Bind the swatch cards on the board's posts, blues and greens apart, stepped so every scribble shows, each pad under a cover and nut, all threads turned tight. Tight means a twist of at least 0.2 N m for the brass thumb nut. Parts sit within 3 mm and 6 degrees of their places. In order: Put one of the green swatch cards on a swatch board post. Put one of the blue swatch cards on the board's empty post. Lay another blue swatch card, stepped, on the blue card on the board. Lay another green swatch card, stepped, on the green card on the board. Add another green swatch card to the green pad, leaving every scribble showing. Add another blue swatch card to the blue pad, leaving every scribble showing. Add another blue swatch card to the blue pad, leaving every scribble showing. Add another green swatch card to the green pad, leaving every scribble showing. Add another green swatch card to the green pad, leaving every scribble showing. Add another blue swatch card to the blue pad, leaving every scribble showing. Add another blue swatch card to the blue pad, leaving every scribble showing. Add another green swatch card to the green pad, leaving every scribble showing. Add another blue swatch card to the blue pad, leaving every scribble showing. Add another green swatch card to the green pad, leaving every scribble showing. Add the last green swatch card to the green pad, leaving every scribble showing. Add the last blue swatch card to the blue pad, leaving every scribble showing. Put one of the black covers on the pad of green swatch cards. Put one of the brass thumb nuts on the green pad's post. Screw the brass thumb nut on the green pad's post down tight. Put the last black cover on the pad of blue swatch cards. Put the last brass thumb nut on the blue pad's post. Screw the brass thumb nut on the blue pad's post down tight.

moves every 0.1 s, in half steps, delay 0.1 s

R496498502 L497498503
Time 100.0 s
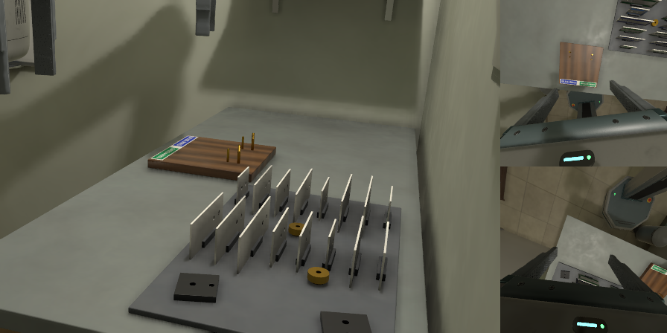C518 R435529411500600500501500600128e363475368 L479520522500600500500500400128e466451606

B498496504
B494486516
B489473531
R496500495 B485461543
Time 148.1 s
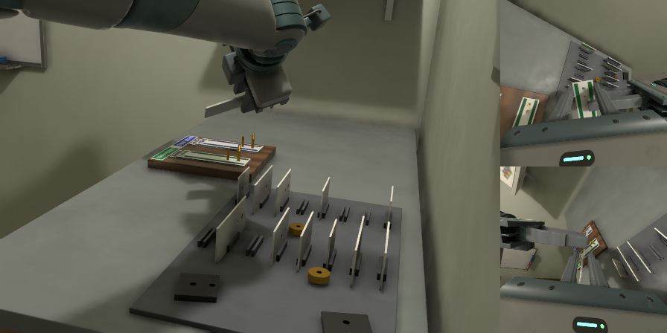C518 R499541473491551585541580456022e445494357 L508540477541580456509449415050e438482580

R499486483 L493508514508504503500
R501478462497500499500 L486520528514510507500
R500480441490492493500 L479534547524520514500
R496492427479484487500e491480491 L474548564532526518500
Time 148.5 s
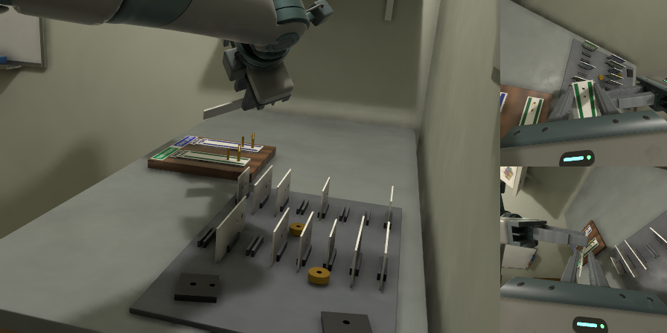C518 R500539469491552585541580456022e443493356 L508542480537584459507454412050e438481580

R493512426468474482500e505478502 L471558577538532522500
R491528430459468477500e512478512 L468562584542534525500
R490538432454462475500e518482516 L465562588544536526500
R491540430451462474500e522482519 L467560587544536524500
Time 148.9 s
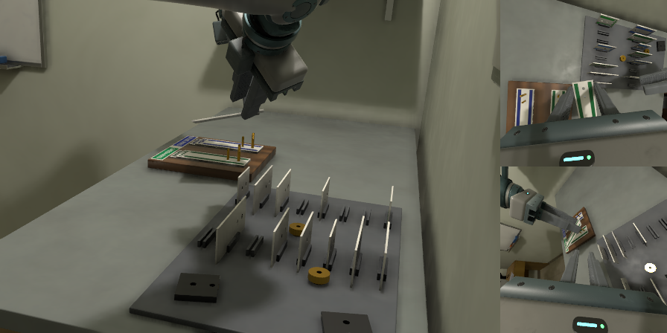C518 R499542456486568571557565450022e442490355 L503553493518595475494475403050e438482578

R492540427451462474500e518482516 L469558582541532523500
R494538428451462474500 L473558571537528519500
R494536428453462473500 L481552550525518513500
R495536430453462473500 L488546527514510507500
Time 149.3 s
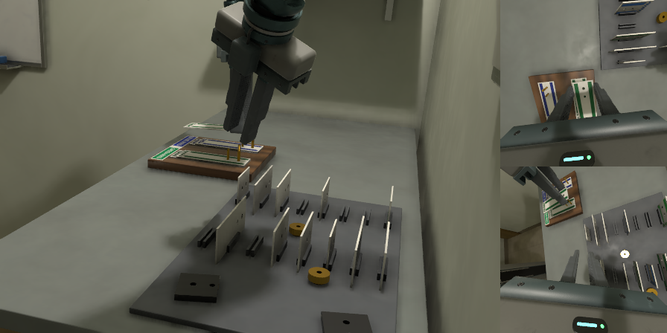C518 R498549443485588545578539450022e444487356 L498564507502600496476497403050e440483573

R494534428453464473500 L494530511505504502500
R495534430454464475500
R498540435456466476500
R499548444462470480500
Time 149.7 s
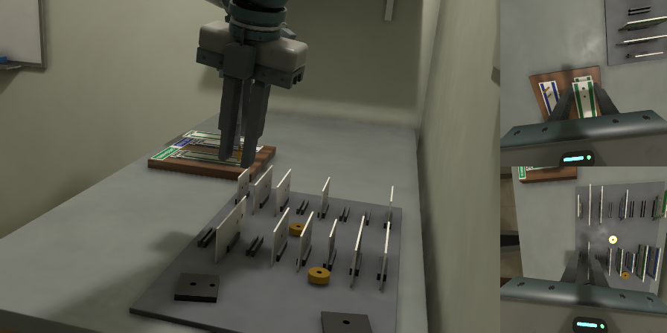C518 R498556430493599515592512463022e445485357 L498569509500600500474500404050e440486571

R497552464475480487500
R498548481486490493500
R498532495
hold
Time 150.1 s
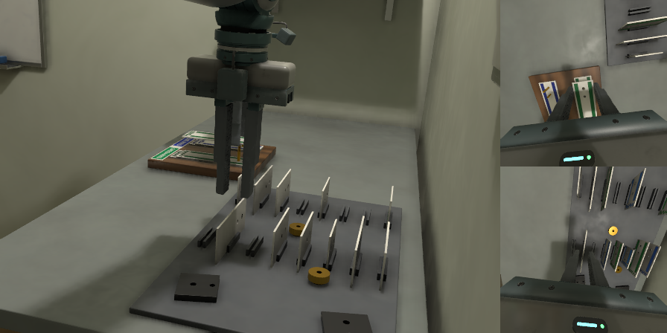C518 R498565424500600500596500473022e445487357 L498569509500600500474500404050e440486571

hold
hold
R496508502 L498502501
R496522502 L499506503501500502500
R496530502 L499510503
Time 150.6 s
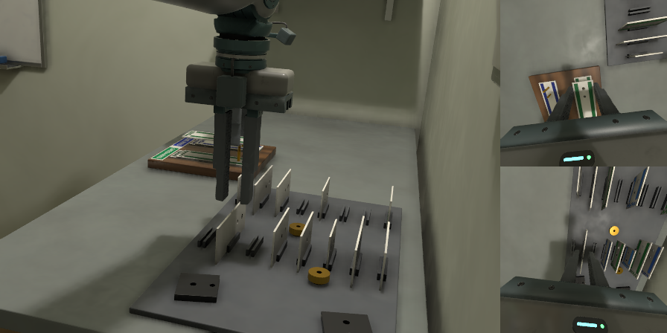C518 R498567424500600500596500473022e445488358 L498569509500600500474500403050e440486571

R497532503e509502509 L498512501
R497528503 L497516499
R496524502 L496520500
R496514502 L496522502
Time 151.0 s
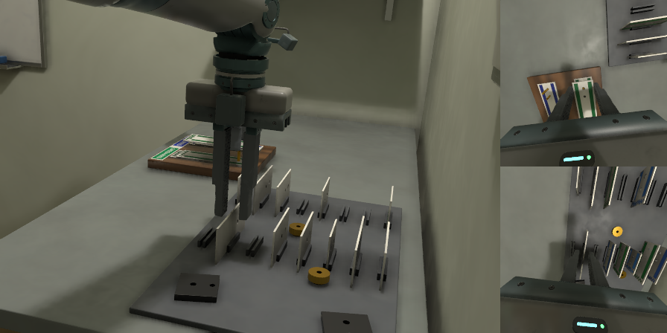C518 R498573424500600500596500473022e446488358 L498571509499600500474500404050e441488570

R498506501 L496524502
L498524501
L496522502
L496514502
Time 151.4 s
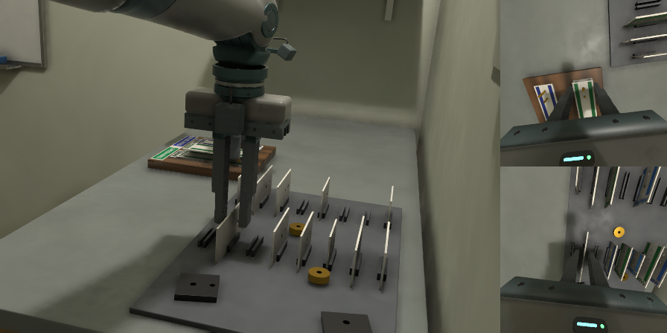C518 R498575424500600500596500473022e446489358 L498576509499600500474500404050e441491570

R496498502500500500478 L496506502500500500513
hold
hold
hold
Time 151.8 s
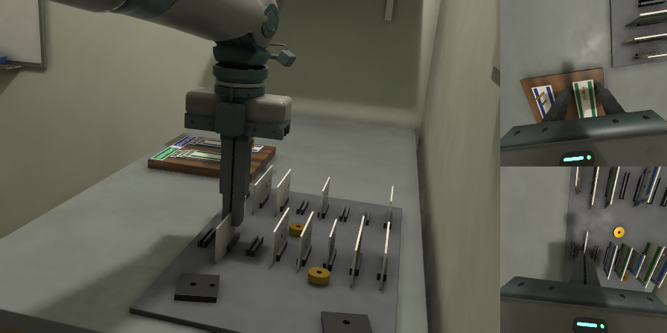C518 R498575424500600500596500473001e446489358 L498578509499600500474500404063e441492569

R498494501 L496494502
R498474501 L496478502
R497450503 L497454499499498498500
R496420511505504502500 L499428492494496496500
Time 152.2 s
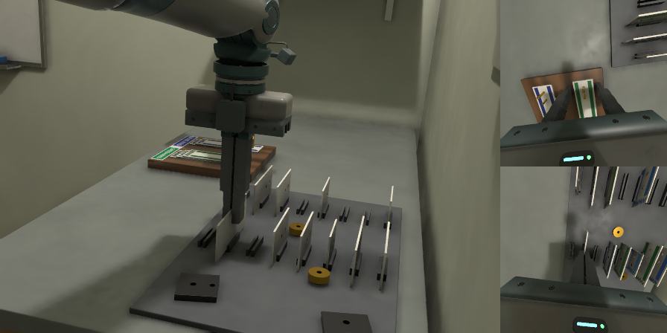C518 R498573424500600500596500473001e446489358 L498576509499600500474500403063e441492569

R495404522511510506500 L499410483489492494500
R496412545524520514500 L504402465479482487500
R495434568533528520500 L509402446467474480500
R495456583542534525500 L511404432459468477500
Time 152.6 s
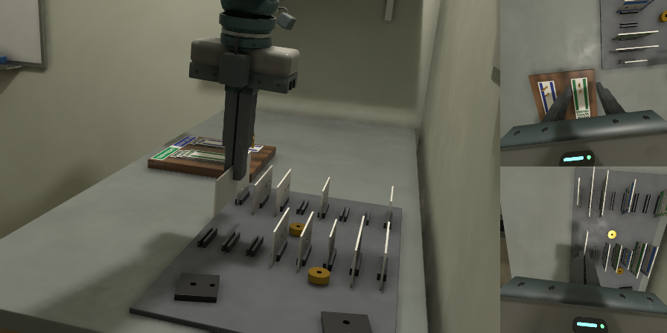C518 R497558429496599510594508465001e445486358 L499561505505600492481493402063e440484573

R497466587546536525500 L514404428456466476500e486472543
R498468589547538527500 L514402428454464475500
R500468588547538527500 L512402429454466475500
R500468588546538525500 L509410437459468477500
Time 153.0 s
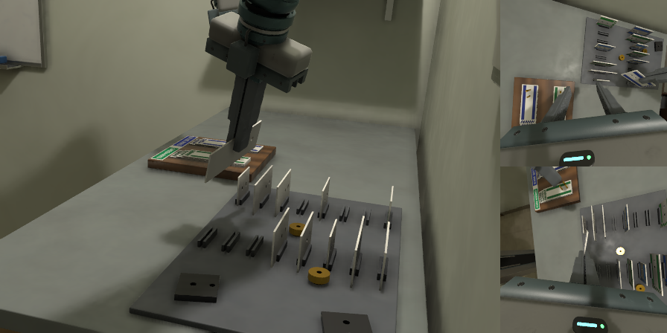C518 R497552444485591538581534451001e447486359 L502544492524592470499469405063e437478581

R500468588548538525500e497514499 L509424446465474481500
R501466587548538525500 L510454458475482487500
R502466584546538525500 L510480467483490492500
R505468579544534524500 L507498482
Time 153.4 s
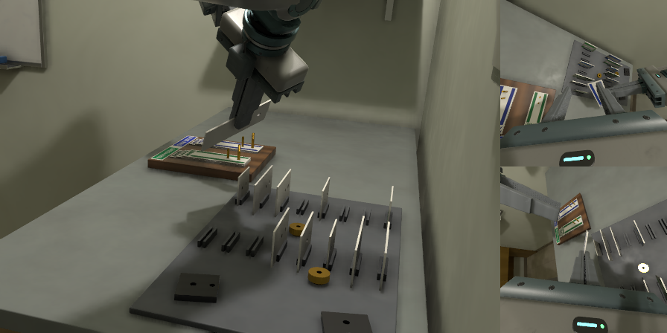C518 R498547460484574566561560448001e446489358 L504533482539582457508451413063e435475586

R505470570540532522500 L503500492497498497500
R503476556531526517500
R500480539523518512500 L496498502
R497486523513510505500
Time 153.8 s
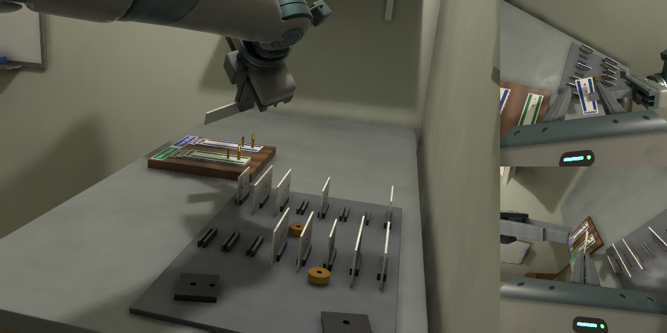C518 R499542472490555583543577454001e445493357 L505533481541580456509449415063e436477585

hold
hold
hold
L503508497
L508518492498498501500
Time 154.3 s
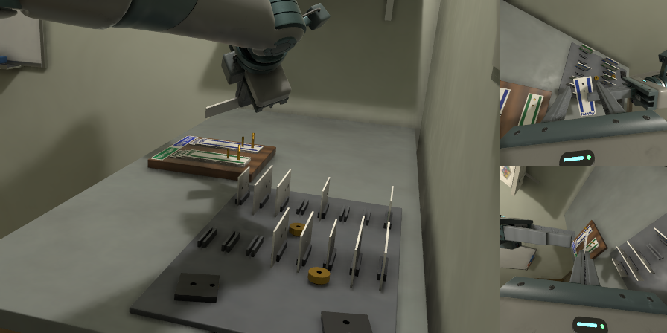C518 R499541473491551585541580456001e445494357 L505533481541580456509449415063e436477585

L510524489
L512524488
L510520487
L506518489
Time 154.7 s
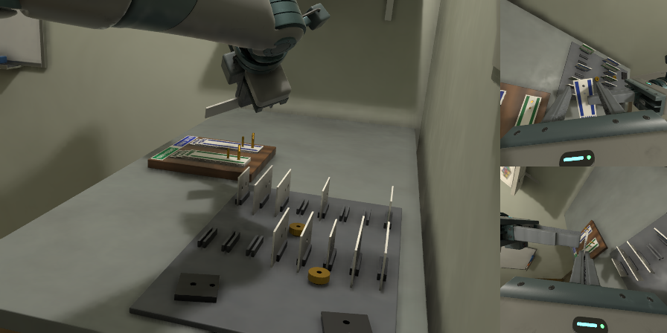C518 R499541473491552585541580456001e445494357 L507537479541580456510448415063e437479582

L504510494
L500504500500500500482
hold
R497498503
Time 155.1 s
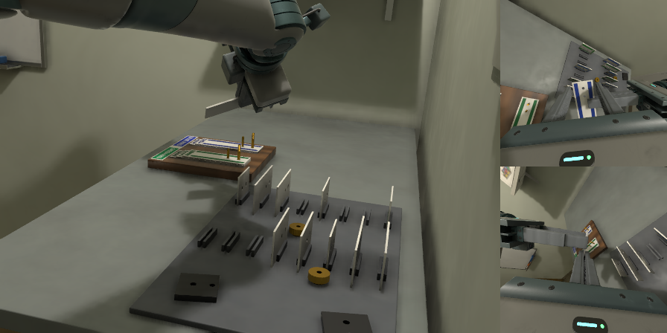C518 R499541473491552585541580456001e445494357 L509540477541580456510448415049e438481580

hold
R498498501500500500521 L496498500500500500494
R498498501
hold
hold
